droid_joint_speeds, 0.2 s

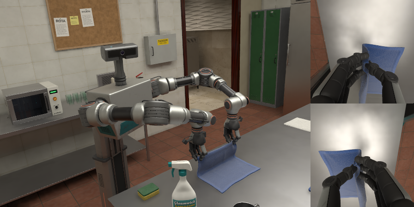R joints 99 -2 -114 81 -77 68 99, 470 87 118, 0 0 -100, -93 36 0, 3, tips 0 -21 143, 23 -8 142, 0 0 146, -23 -7 143. L joints 101 52 -118 86 -82 71 10, 569 345 118, 0 0 -100, 93 -37 0, 2, tips 0 15 144, 23 6 143, 0 -5 148, -23 5 144. Torso joints 787. Base. Camera 1024 -1034 821, -56 77 -30, 82 56 -8

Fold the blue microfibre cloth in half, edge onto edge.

[0.06, -0.04, -0.12, 0.00, 0.10, -0.11, -0.02, 1.00, 0.000, 0.000, 0.000, 0.000, 0.000, 0.000, 0.000, 0.000, 0.000, 0.000, 0.000, 0.000, -0.02, 0.00, -0.01, 0.00, -0.01, -0.03, 0.00, 1.00, 0.000, 0.000, 0.000, 0.000, 0.000, 0.000, 0.000, 0.000, 0.000, 0.000, 0.000, 0.000, 0.014, 0.000, 0.000, 0.00]
